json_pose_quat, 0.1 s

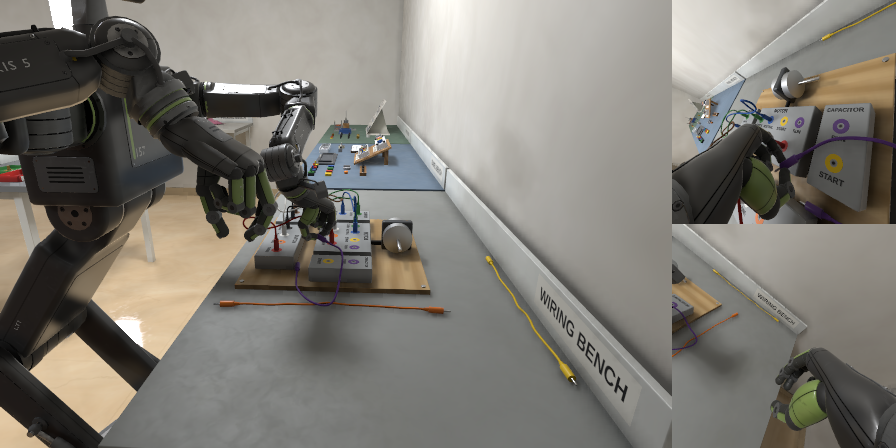R 363 -324 233, 0 0 -100, 100 -1 0, 22, tips 15 29 124, 24 65 125, 6 65 125, -10 40 66, -21 39 60. L 416 76 61, -11 10 -99, -65 -76 -1, 0, tips 18 -36 106, 18 -58 108, 7 -44 64, -9 -41 57, -22 -41 52. Base. Camera 518 -798 407, -6 94 -33, 100 7 0
{"right": {"position": [0.363, -0.324, 0.233], "rotation": [0.000, -0.711, -0.703, 0.001], "gripper": 0.022, "thumb": [0.015, 0.029, 0.124], "index": [0.024, 0.065, 0.125], "middle": [0.006, 0.065, 0.125], "ring": [-0.010, 0.040, 0.066], "little": [-0.021, 0.039, 0.060]}, "left": {"position": [0.416, 0.076, 0.061], "rotation": [0.029, -0.935, 0.346, 0.068], "gripper": 0.000, "thumb": [0.018, -0.036, 0.106], "index": [0.018, -0.058, 0.108], "middle": [0.007, -0.044, 0.064], "ring": [-0.009, -0.041, 0.057], "little": [-0.022, -0.041, 0.052]}, "base": [0.000, 0.000, 0.000]}

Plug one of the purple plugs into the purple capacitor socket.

{"right": {"position": [0.363, -0.325, 0.233], "index": [0.023, 0.065, 0.125], "middle": [0.006, 0.066, 0.125]}, "left": {"position": [0.418, 0.074, 0.088], "rotation": [0.034, -0.917, 0.394, 0.053], "thumb": [0.018, -0.040, 0.104], "index": [0.018, -0.054, 0.106], "middle": [0.007, -0.044, 0.063], "ring": [-0.010, -0.042, 0.056], "little": [-0.022, -0.042, 0.051]}}
